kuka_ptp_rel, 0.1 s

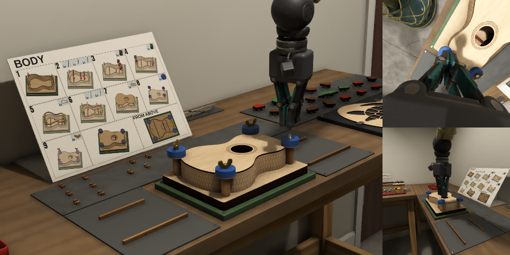R joints 141 39 29 139 -79 -49 -19, 494 -195 1018, 2 -1 -100, 100 7 1, 2. Torso joints 710. Base. Camera -67 938 1437, 56 -76 -33, -81 -58 -4

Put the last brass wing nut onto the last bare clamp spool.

PTP_REL {A1 -0.16, A2 -0.03, A3 0.08, A4 -0.02, A5 0.21, A6 0.08, A7 -0.10}
GRIP(0.0)
